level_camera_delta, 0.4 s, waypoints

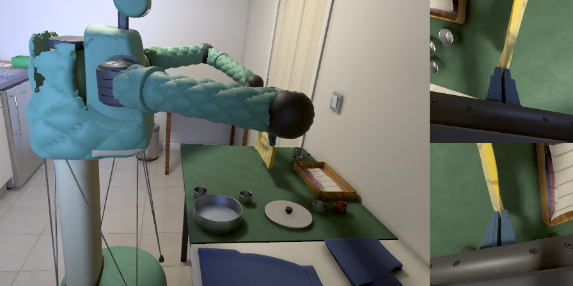R 291 453 1233, 21 96 17, 96 -23 13, 2. L 264 453 1448, 24 96 -11, -96 23 -13, 2. Base. Camera 646, 3 36 93, 100 -9 0

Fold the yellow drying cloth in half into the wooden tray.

R566495467501500492498 L565495467501500492498
